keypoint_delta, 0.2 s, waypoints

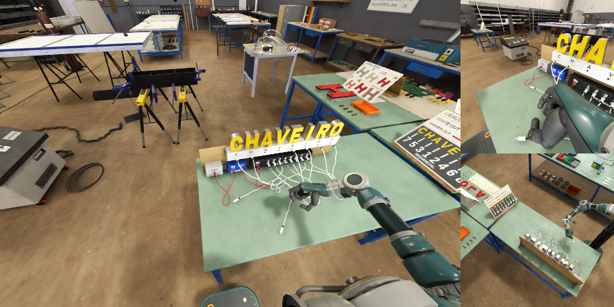R 273 607 292, -44 82 -37, -67 -3 74, 11, tips 17 28 106, 17 65 108, 7 44 74, -10 40 66, -21 39 60. Base. Head -11 46. Camera 795, 0 72 70, 100 0 0

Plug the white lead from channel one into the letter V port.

R491546500523499485509500484t500500500i499501500m500499500r500500500l501500499 B500500500 E500500
